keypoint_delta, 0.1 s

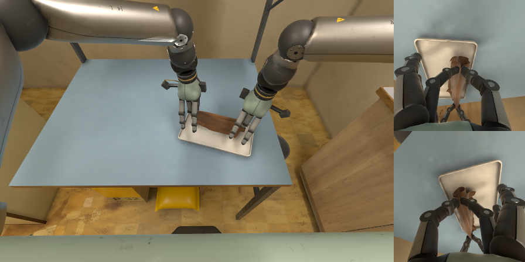R 172 500 388, -12 99 7, -45 1 -89, 0, tips 0 -9 144, 23 77 145, 0 7 147, -23 78 145. L -6 500 442, 15 99 -2, 30 -3 96, 0, tips 0 11 144, 23 -78 145, 0 -6 147, -23 -86 142. Base. Camera 573, 0 82 57, 100 0 0

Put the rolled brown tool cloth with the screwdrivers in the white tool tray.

R500488508509498518508501518t500525485i500501500m500461471r500500499 L501488508504497518505500518t500474485i500500500m500538472r500500500 B500500500
